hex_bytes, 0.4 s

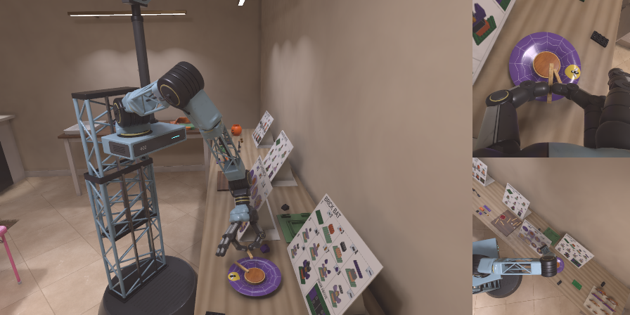R 31 709 891, 8 80 -60, -94 -13 -30, 2, tips 0 -15 158, 30 110 168, 0 10 160, -30 109 169. Base. Camera 792, -1 34 94, 100 2 0

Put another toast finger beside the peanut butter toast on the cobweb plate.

7BF7FB88F7EF7FD806FFF800800800800800800800800800800800800800800800
